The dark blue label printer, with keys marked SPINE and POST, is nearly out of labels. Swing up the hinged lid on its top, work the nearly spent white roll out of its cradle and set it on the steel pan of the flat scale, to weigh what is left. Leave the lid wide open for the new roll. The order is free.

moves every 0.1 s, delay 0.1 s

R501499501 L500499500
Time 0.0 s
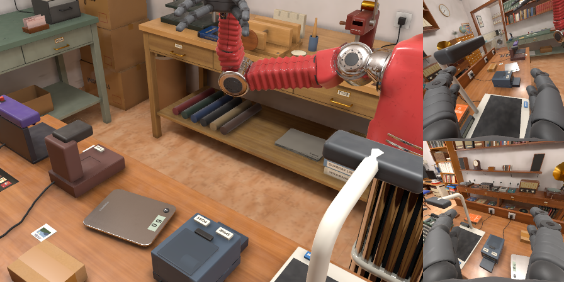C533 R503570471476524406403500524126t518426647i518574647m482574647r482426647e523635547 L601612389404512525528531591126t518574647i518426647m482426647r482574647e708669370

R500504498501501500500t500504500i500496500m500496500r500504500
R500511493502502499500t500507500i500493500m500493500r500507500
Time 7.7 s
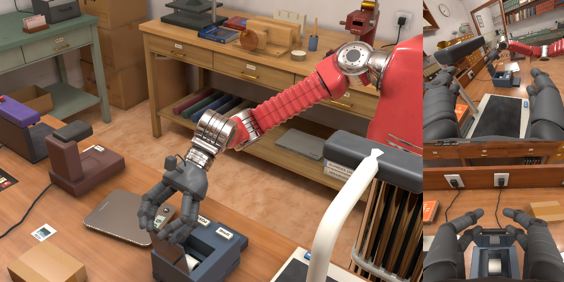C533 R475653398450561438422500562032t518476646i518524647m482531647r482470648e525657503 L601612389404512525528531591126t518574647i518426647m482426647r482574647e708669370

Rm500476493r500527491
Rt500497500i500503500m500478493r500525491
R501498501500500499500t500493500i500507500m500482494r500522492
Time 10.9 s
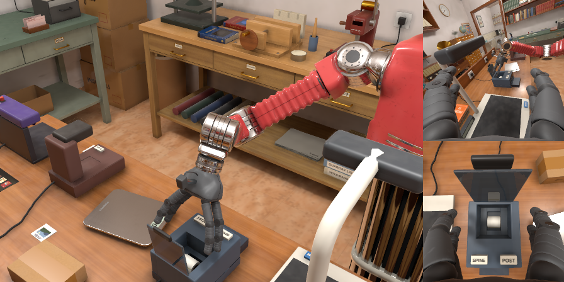C533 R488671415469587461422500562118t518436651i518570649m482570649r482430649e525658509 L601612389404512525528531591126t518574647i518426647m482426647r482574647e708669370

Rt500593478i500445505m500451506r500549506
Ri500459501m500459500r500542500
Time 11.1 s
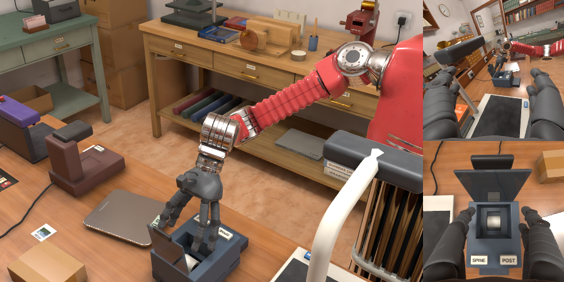C533 R488671415469587461422500562013t518506651i518534657m482533657r482466657e525658509 L601612389404512525528531591126t518574647i518426647m482426647r482574647e708669370

Rt500532482m500476498
Rt500517488
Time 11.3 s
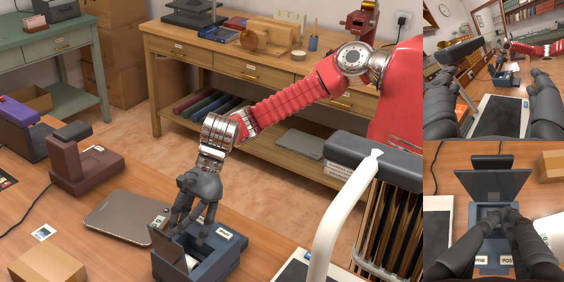C533 R488671415469587461422500562000t518522644i518531658m482514656r482486656e525658509 L601612389404512525528531591126t518574647i518426647m482426647r482574647e708669370

Rt500515489i500482499
R500500500t500514489
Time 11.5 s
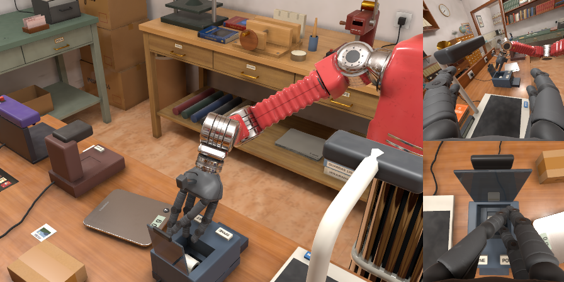C533 R488671415469587461422500562000t518522644i518531658m482510656r482490655e525658509 L601612389404512525528531591126t518574647i518426647m482426647r482574647e708669370

R499504500500501500500t500513488i500482499
R498510499499501501500i500486499
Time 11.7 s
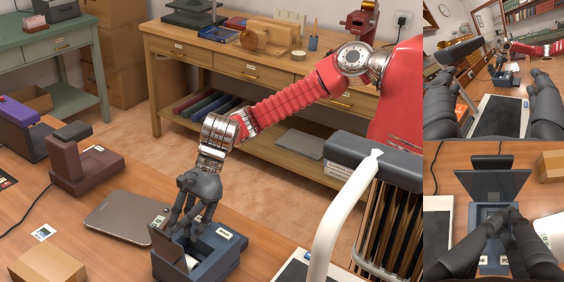C533 R488672415469586461422500562000t518521645i518532658m482509655r482491655e525658509 L601612389404512525528531591126t518574647i518426647m482426647r482574647e708669370

R498517499499501501500t500515487i500488499
R498522500t500516486
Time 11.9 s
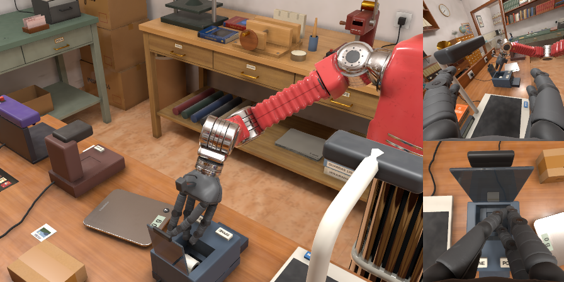C533 R487676415468586460423500563000t518519645i518531658m482509655r482491655e526660510 L601612389404512525528531591126t518574647i518426647m482426647r482574647e708669370

R498521500500501500500t500515486
R499515499t500518483
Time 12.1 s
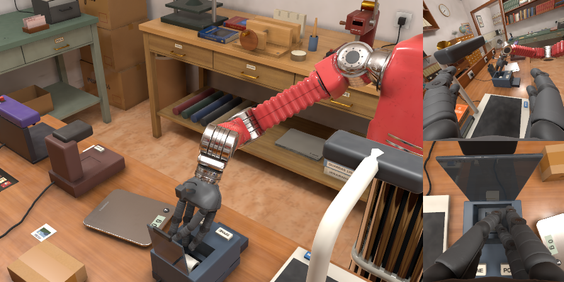C533 R487681415468586461423500564000t518519645i518531658m482509655r482491655e527661510 L601612389404512525528531591126t518574647i518426647m482426647r482574647e708669370

R500509500t500516485i500490500
R500505500t500519482
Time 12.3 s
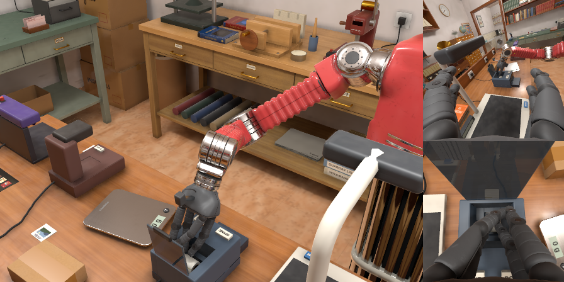C533 R487683414467586461423500564000t518519644i518530658m482509655r482491655e528662511 L601612389404512525528531591126t518574647i518426647m482426647r482574647e708669370

R500502500t500516484i500491500
Rt500516484i500492500
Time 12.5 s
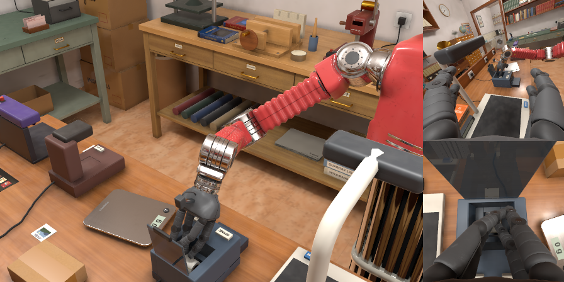C533 R487684414467586461423500564000t518520642i518531658m482509655r482491655e528662511 L601612389404512525528531591126t518574647i518426647m482426647r482574647e708669370

R501499501t500517482i500492500
Rt500513486i500493500
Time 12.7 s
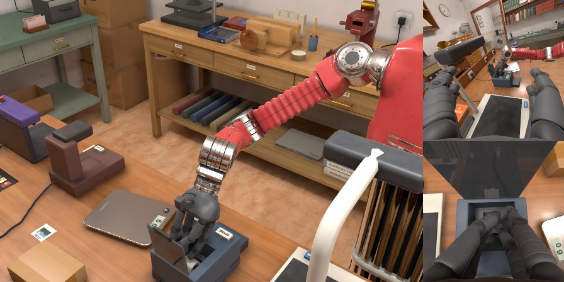C533 R487685414467586461423500564000t518521641i518531658m482509655r482491655e528662511 L601612389404512525528531591126t518574647i518426647m482426647r482574647e708669370

Rt500506492i500484499m500504500r500496500
Rt500489500i500483499
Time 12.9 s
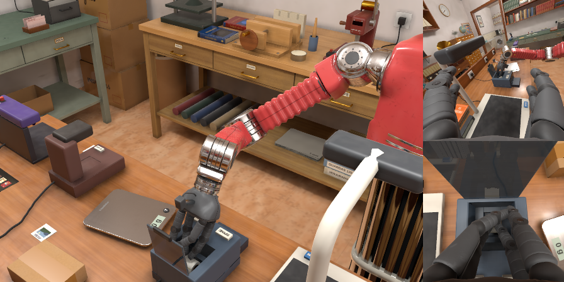C533 R487685414467586461423500564000t518520640i518531658m482510655r482490655e528662511 L601612389404512525528531591126t518574647i518426647m482426647r482574647e708669370

Ri500483499
Rt500491501i500487499m500506501r500492501
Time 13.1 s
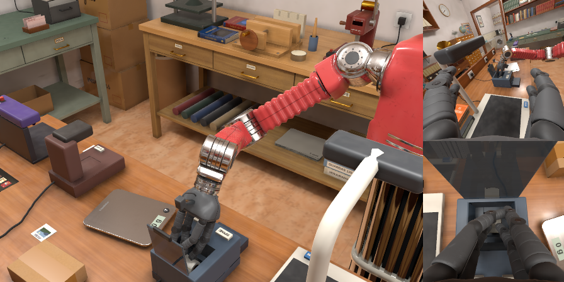C533 R487685414467586461423500564000t518509642i518520658m482513655r482487655e528662511 L601612389404512525528531591126t518574647i518426647m482426647r482574647e708669370

Rt500492500i500491499m500510502r500490502
Rt500492501m500510502r500490502
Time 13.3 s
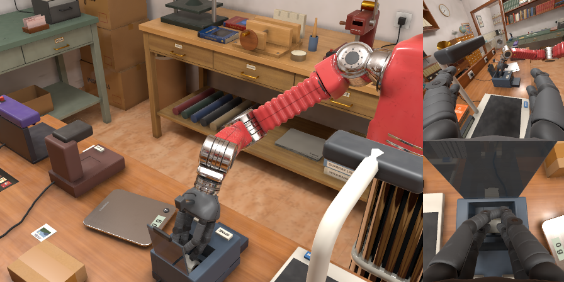C533 R487685414467586461423500564000t518504643i518516657m482519657r482480656e528662511 L601612389404512525528531591126t518574647i518426647m482426647r482574647e708669370

Rt500492501i500495499m500510501r500490501
Rt500493500i500496499m500510501r500490501
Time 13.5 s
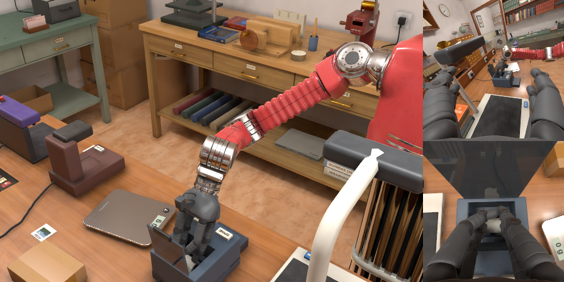C533 R487685414467586461423500564000t518499643i518512656m482524657r482475657e528662511 L601612389404512525528531591126t518574647i518426647m482426647r482574647e708669370

Rt500493500m500509500r500490500
Rm500509500r500490500
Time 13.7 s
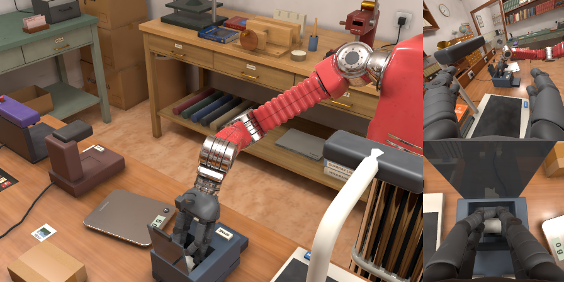C533 R487685414467586461423500564000t518495643i518511656m482530658r482469657e528662511 L601612389404512525528531591126t518574647i518426647m482426647r482574647e708669370

Rt500499499m500504500r500490500
Rt500502498m500504500r500490500
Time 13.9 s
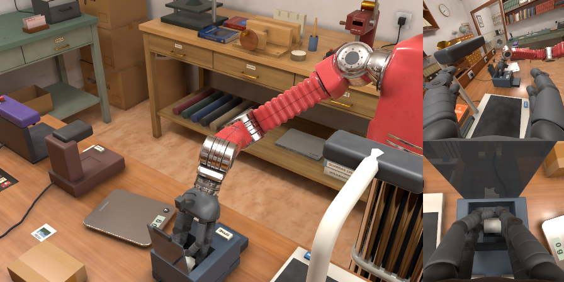C533 R487685414467586461423500564001t518494643i518511656m482529658r482464657e528662511 L601612389404512525528531591126t518574647i518426647m482426647r482574647e708669370

Rt500503498r500490499
Rt500501500m500501500r500499500
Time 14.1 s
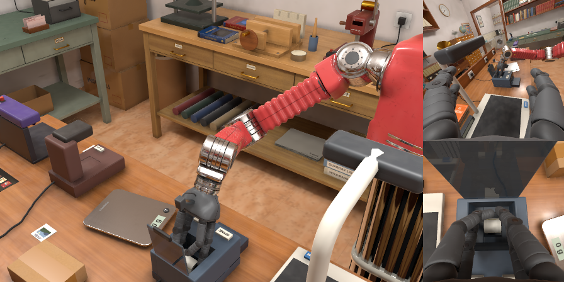C533 R487685414467586461423500564000t518496641i518511656m482532658r482460657e528662511 L601612389404512525528531591126t518574647i518426647m482426647r482574647e708669370

R501504500t500501500m500501500r500499500
R501510500r500498500
